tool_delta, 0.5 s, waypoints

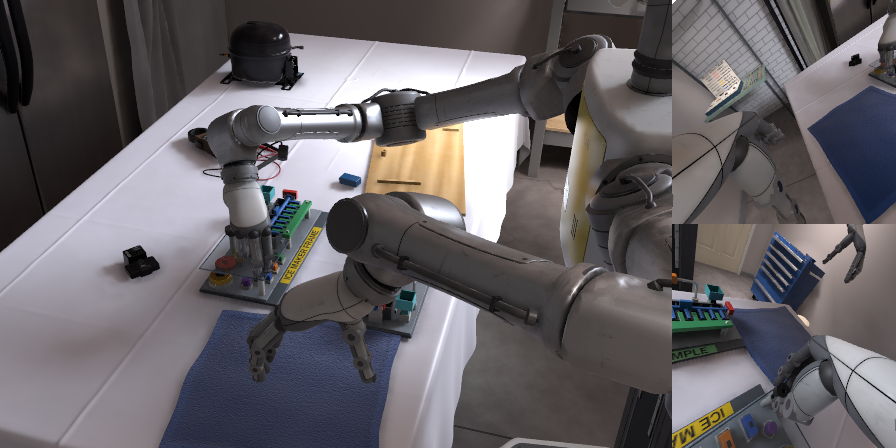R -142 793 1103, 1 100 -2, 23 -2 -97, 16, tips 16 33 134, 25 64 135, 7 67 135, -11 46 60. L -28 619 659, 0 100 0, 99 0 -15, 104, tips 9 10 133, 25 -112 135, 6 -113 135, -11 -113 131. Base. Camera 875, 0 54 84, 100 1 0

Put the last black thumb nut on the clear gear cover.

R500500508500500501485t495513496i499495499m500493498r500499501 L500500500500500500500 B500500500
